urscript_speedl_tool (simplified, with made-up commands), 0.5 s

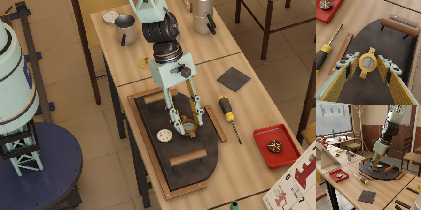R 13 1351 1060, 22 91 -36, -86 0 -51, 56. Camera 1411, -5 76 64, 100 6 0

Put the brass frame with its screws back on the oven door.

speedl(in_tool([-0.005, 0.000, 0.012, 0.00, 0.00, 0.00]), a=5)
rq_move(157)
